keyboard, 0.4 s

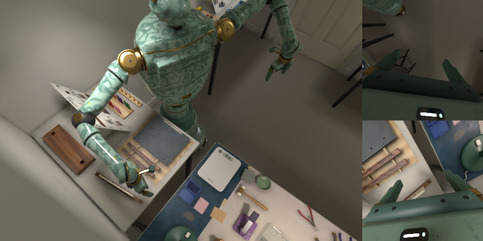R -172 1004 239, 22 97 3, 53 -10 -84, 110. L 550 939 850, 0 100 0, 89 0 46, 110. Base. Camera 1156, 0 87 50, 100 0 0

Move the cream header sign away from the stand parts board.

R> a75 f44 w2 i4 e32 j1
